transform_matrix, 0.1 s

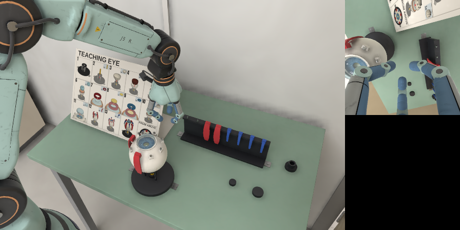R 427 -183 1020, 6 3 -100, 71 -70 2, 31, tips 0 -24 147, 20 12 146, -20 11 147. Base. Camera -121 -520 1646, 62 36 -70, 45 -89 -6
matrix: 0.702 0.710 0.059 0.427 0.709 -0.704 0.035 -0.183 0.066 0.017 -0.998 1.020; gripper: 0.031; thumb: 0.000 -0.024 0.147; index: 0.020 0.012 0.146; middle: -0.020 0.011 0.147
base: 0.000 0.000 0.000

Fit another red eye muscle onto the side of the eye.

matrix: 0.393 0.914 0.101 0.473 0.918 -0.396 0.012 -0.218 0.051 0.088 -0.995 0.995; thumb: 0.000 -0.023 0.147; middle: -0.021 0.012 0.147
